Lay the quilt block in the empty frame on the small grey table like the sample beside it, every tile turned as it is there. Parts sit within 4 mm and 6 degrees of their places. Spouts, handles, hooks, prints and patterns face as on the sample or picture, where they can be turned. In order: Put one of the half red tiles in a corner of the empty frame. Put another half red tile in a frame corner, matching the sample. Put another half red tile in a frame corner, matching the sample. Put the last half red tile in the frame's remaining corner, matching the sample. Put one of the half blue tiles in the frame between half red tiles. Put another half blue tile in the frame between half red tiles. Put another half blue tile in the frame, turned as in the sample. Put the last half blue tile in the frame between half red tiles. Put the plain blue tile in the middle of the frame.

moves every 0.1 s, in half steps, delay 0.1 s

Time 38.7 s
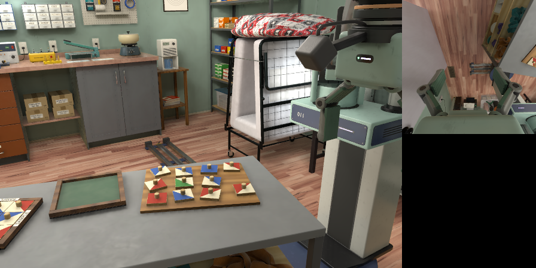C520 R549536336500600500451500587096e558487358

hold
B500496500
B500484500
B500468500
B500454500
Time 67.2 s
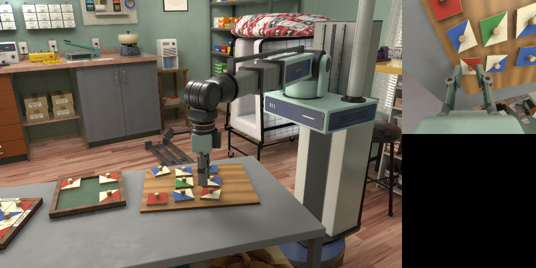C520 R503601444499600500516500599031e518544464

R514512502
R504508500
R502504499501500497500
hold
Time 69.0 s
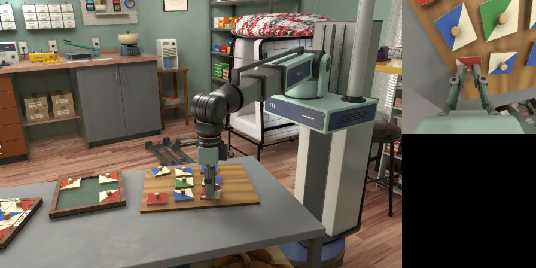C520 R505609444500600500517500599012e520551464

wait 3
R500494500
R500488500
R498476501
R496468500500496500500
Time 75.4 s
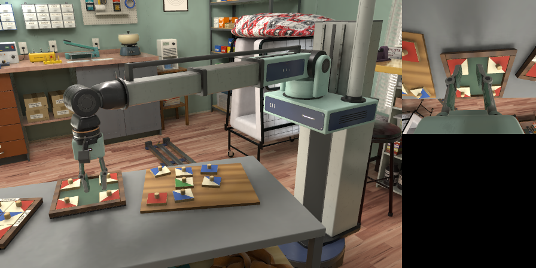C520 R431600436500600500404500472031e451543451

R647500519499504498500
R647500519499504498500
R645500520500504500500
R640500518
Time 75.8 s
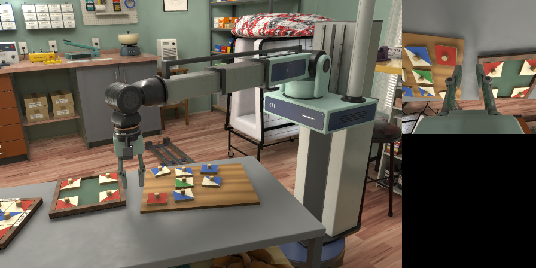C520 R459600439500600500403500475031e480543457

R631500518500504500500
R610504513
R585508512
R553512507
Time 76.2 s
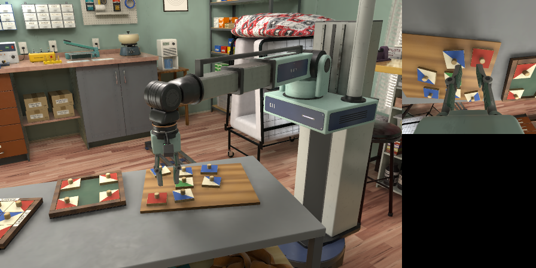C520 R479600442499600500403499476031e496543460

R529512503
R513510500
R504508500
hold
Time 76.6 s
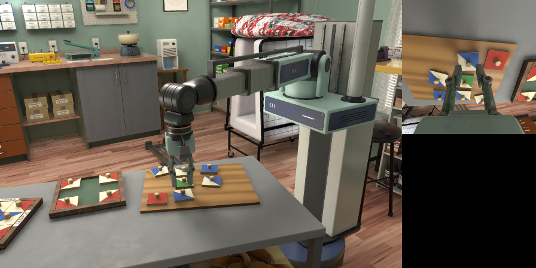C520 R486602442500600500403500477031e502545461

hold
hold
hold
R500512500
R500524500
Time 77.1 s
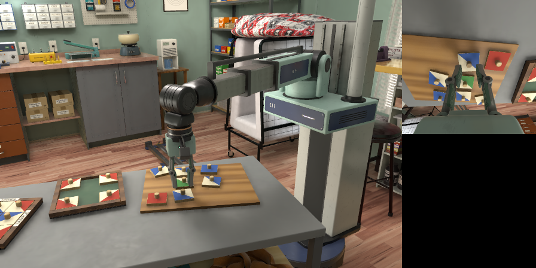C520 R486602443500600500403500477031e502545461

R500532500
R500532500
R500522500
R500514500500500500469
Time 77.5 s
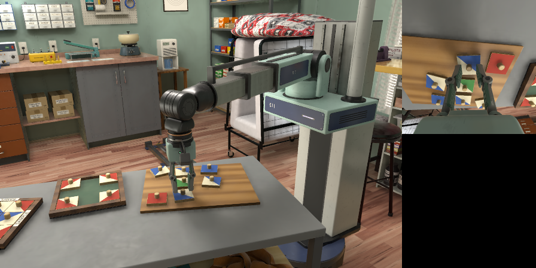C520 R486607443500600500403500477031e502550461

R500508500
hold
hold
hold
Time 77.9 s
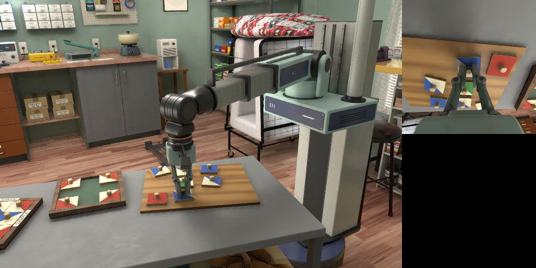C520 R486608443500600500403500477012e502550461

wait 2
R500498500
R500490500
R498478501
R496466502
R487460505
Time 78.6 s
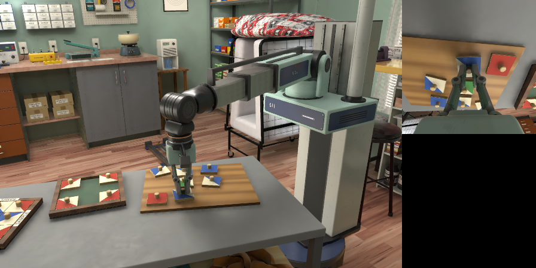C520 R486607443500600500403500477012e502549461

R476460506
R453464513
R431474520500498500500
R404484527500496500500
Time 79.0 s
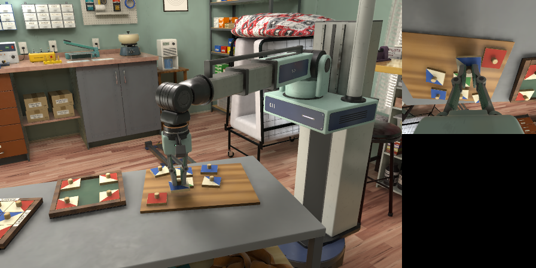C520 R482600444500600500403500477012e499544462

R384490533
R370496536500496500500
R364498538500496500500
R364500538501496502500
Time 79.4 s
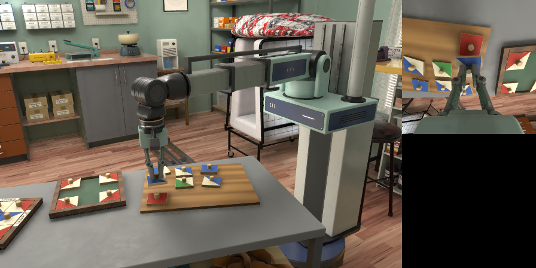C520 R462598449500600500403500474012e477542467

R364500538501496502500
R363500539501496502500
R363500539500496500500
R368500536500496500500
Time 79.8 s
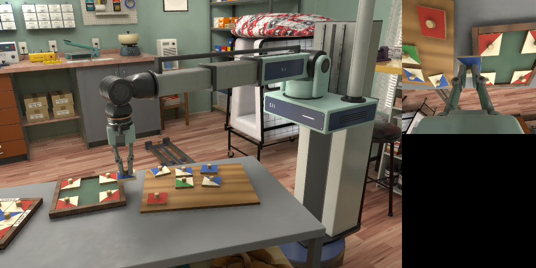C520 R439598456500600500404500472012e456542471

R378500534500496500500
R397504528
R420508523501498502500
R449512515
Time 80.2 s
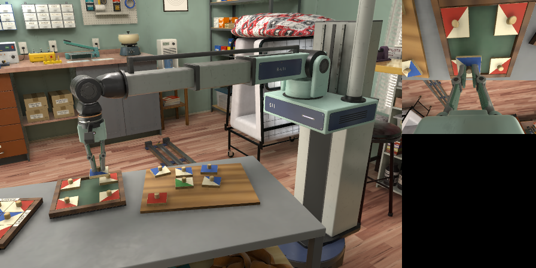C520 R419598462501600500405501470012e438542475

R471514508
R488514504
hold
R500506500
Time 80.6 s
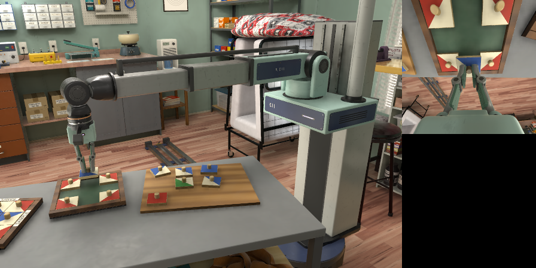C520 R413600463500600500405500470012e435544476

hold
hold
hold
R500510500
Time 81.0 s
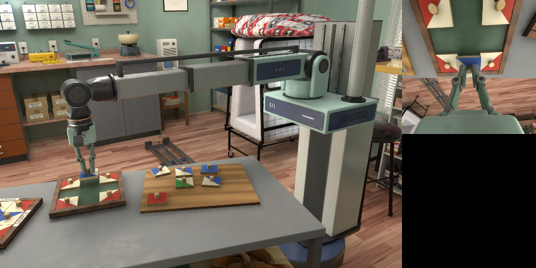C520 R413601463500600500405500470012e435544476

R500520500
R500528500
R500528500
R500524500
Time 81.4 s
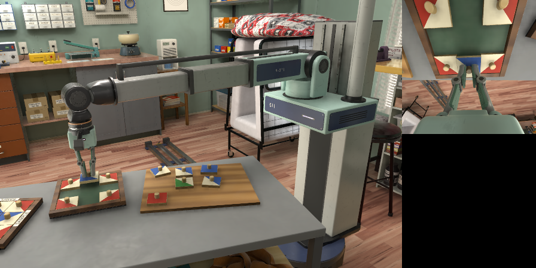C520 R413605463500600500405500470012e435548476

R500518500
R499512503
R499508503
hold
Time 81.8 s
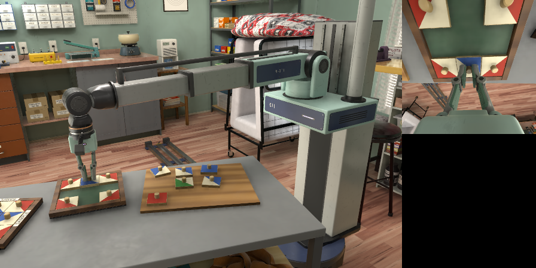C520 R413608463500600500405500470012e435550476

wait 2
R500500500500500500519
R500498500
R500496500
R500494500
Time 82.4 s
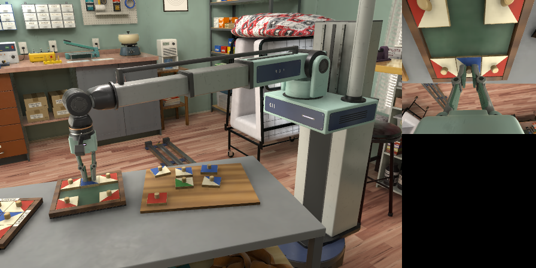C520 R413608463500600500405500470012e435550476

R503484501
R504474500
R515466503
R528466506500502500500
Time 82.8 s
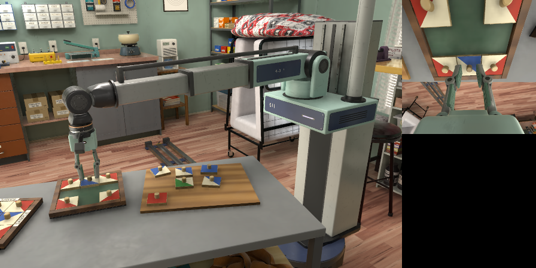C520 R414605463500600500405500470031e436547476

R554472513500504500500
R581480517500506500500
R613488523500508500500
R635492527500510500500
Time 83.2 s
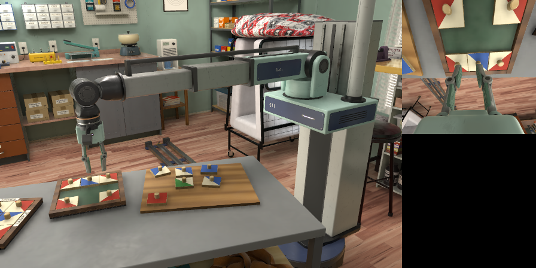C520 R423600465500600500404500472031e447543479

R651496530500512500500
R656498532499512498500
R657500534499512498500
R658500531499512498500
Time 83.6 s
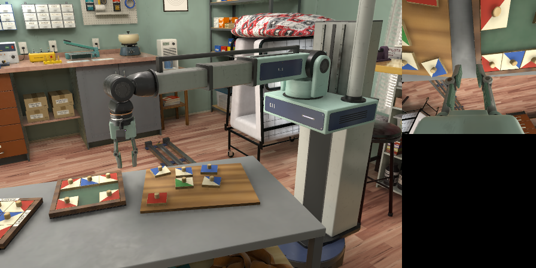C520 R448600470500600500402500478031e472543485

R653500531500512500500
R643500530500510500500
R619504526500508500500
R593506519501506497500
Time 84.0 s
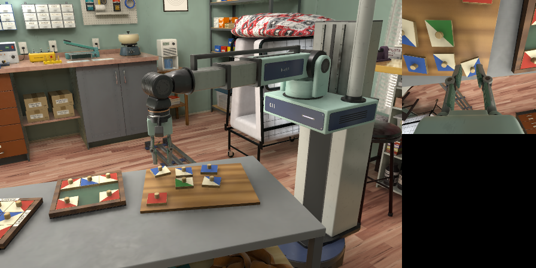C520 R474600476499600500401499485031e496543492

R558510513
R532512506501504497500
R514512502500502500500
R504510500
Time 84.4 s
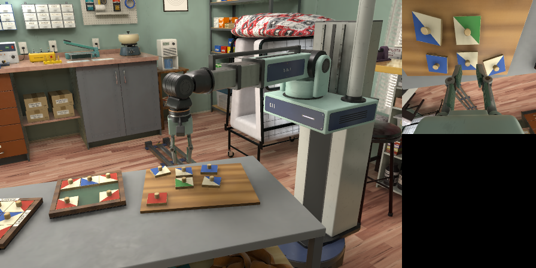C520 R483601478500600500401500487031e502544494

hold
hold
R500500500
hold
hold
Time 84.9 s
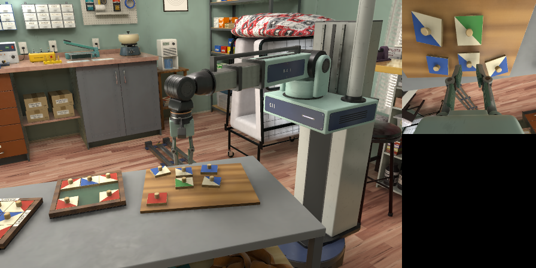C520 R484602478500600500401500488031e503545494

R500512500
R500524500
R500532500
R500530500
R500522500
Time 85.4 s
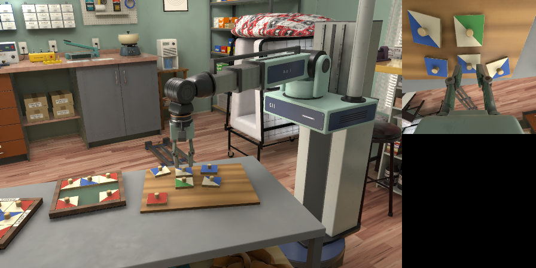C520 R484606478500600500401500488031e503549494

R500514500500500500469
R500508500
hold
hold
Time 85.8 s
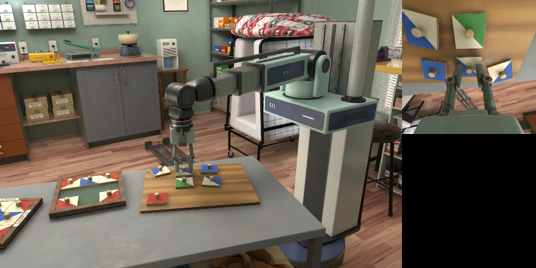C520 R484608478500600500401500488025e503550494

hold
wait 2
R500496500
R500488500
R497476499
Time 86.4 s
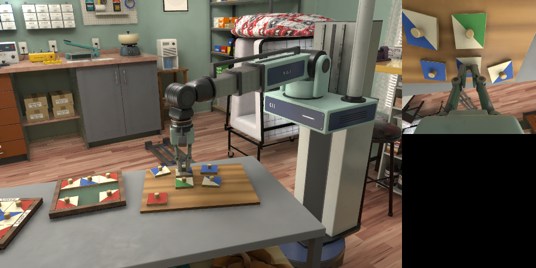C520 R484608478500600500401500488012e503550494

R496466497
R490462494500498500500
R479462486
R459466474500496500500
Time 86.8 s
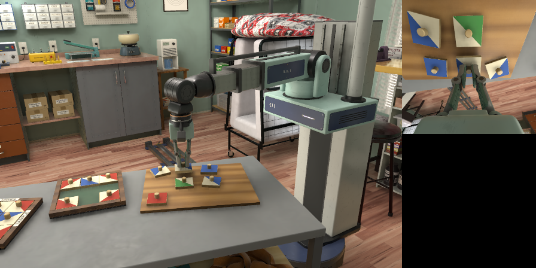C520 R483603477500600500401500487012e502545493

R440476461500494500500
R416484446500492500500
R400492437500492500500
R388496427500492500500
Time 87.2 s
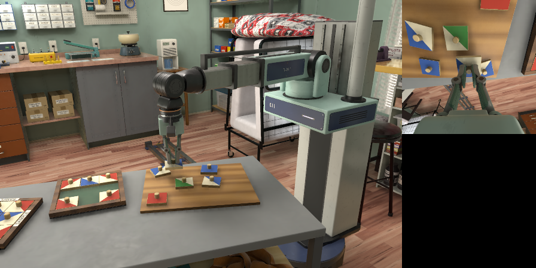C520 R475599472500600500401500484012e494542488

R383498425500490500500
R382498424500490500500
R382500424500490500500
R382500424498490501500
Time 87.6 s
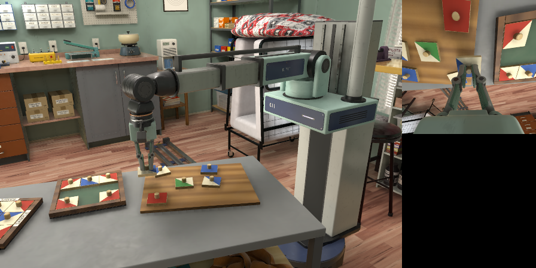C520 R453598458501600500402501478012e470542471

R383500425498490501500
R386500428498490501500
R393500432500492500500
R412504442501492502500
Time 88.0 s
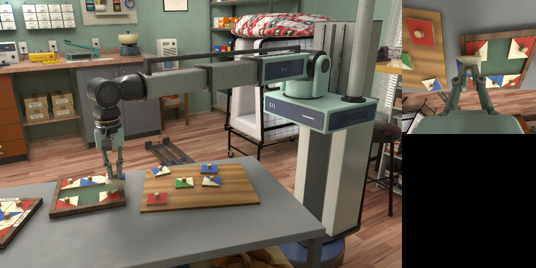C520 R436598447501600500404500473012e455542462

R431508454
R457512473
R477516485498498501500
R490514494
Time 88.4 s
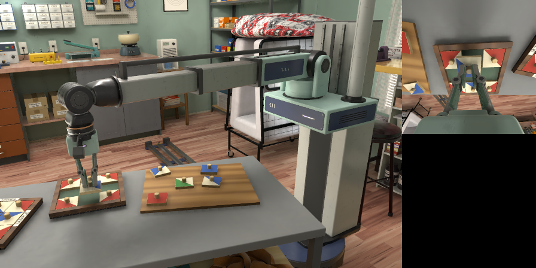C520 R423599438500600500405500470012e443543453

hold
R500504500
R500502500
hold
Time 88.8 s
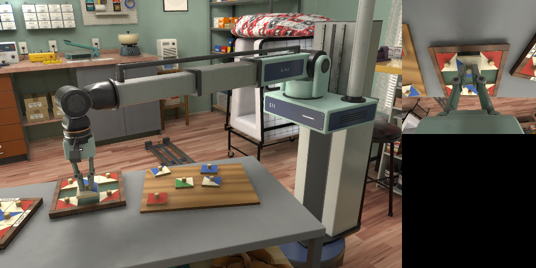C520 R422601438500600500405500469012e441544453

hold
R500510500
R500520500
R500528500
R500530500
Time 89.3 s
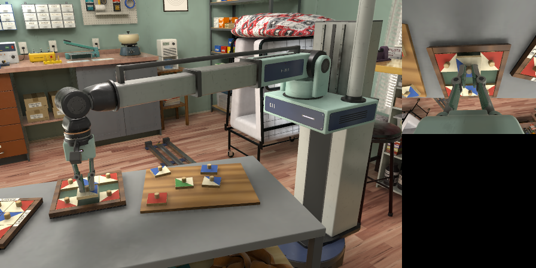C520 R421603438500600500405500469012e441547453

R500524500
R502520499
R501512497
R501508497
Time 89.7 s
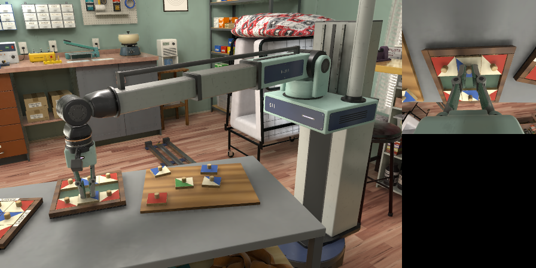C520 R422607438500600500405500469012e441550453

hold
hold
hold
R500500500500500500519
R500498500
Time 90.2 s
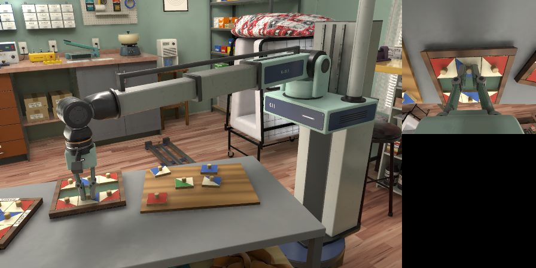C520 R422608437500600500405500469012e441550453

R500496500
R502494499
R502484499
R504474500
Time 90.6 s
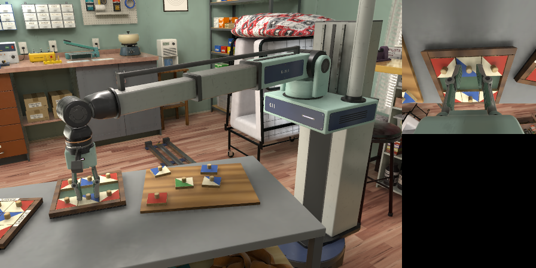C520 R422607437500600500405500469031e442549453

R511466503500502500500
R524466508500504500500
R548472514500508500500
R572480522500510500500
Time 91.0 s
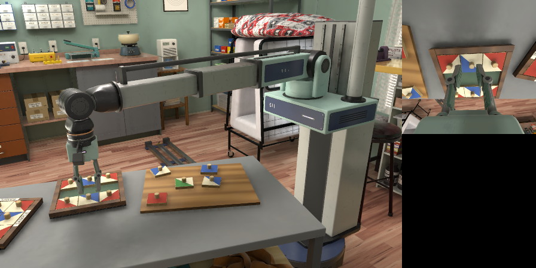C520 R424602438500600500404500471031e443546453

R598488528500514500500
R617492534500518500500
R627496538502520499500
R635498539502522499500
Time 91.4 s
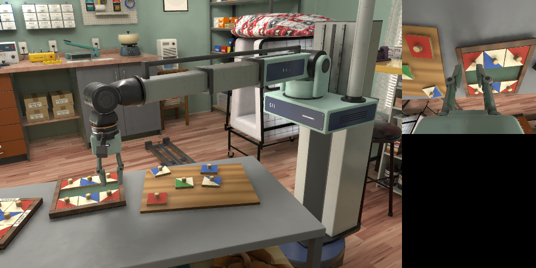C520 R443600443500600500402500480031e463543460

R637500540500522500500
R637500540500522500500
R637500540499522498500
R637500540499520498500
